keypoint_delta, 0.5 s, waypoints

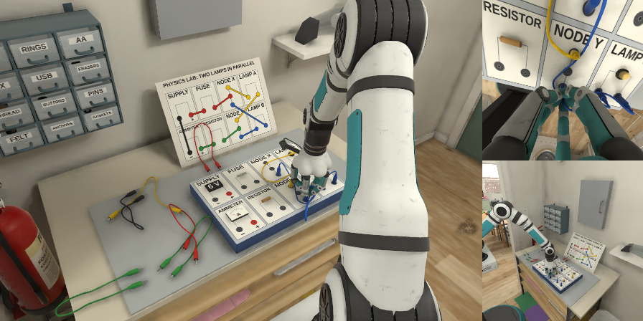R 201 717 744, 0 100 1, 100 0 -9, 1, tips 0 -8 146, 8 -3 146, 5 8 147, -3 8 146, -8 -2 147. Base. Camera 811, 1 63 77, 100 -1 0

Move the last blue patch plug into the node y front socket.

R501512498504500499495500500t500506498i492505496m493490493r506489493l504499496 B500500500
